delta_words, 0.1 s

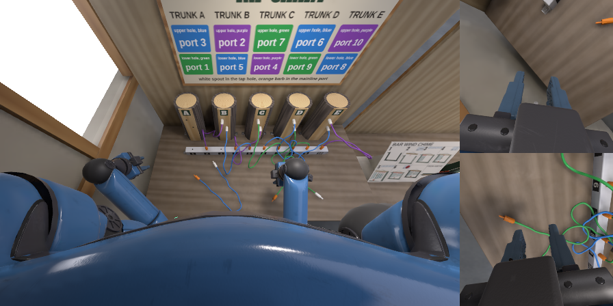R 216 687 238, 0 98 21, 1 -21 98, 36. L -381 615 276, -1 87 49, 53 42 -73, 36. Base. Head 0 62. Camera 1738, 0 88 47, 100 0 0

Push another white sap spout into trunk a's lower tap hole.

R right 6 down 3 away 1 tipnear 1 cw 5 L down 1 away 2 tipaway 0
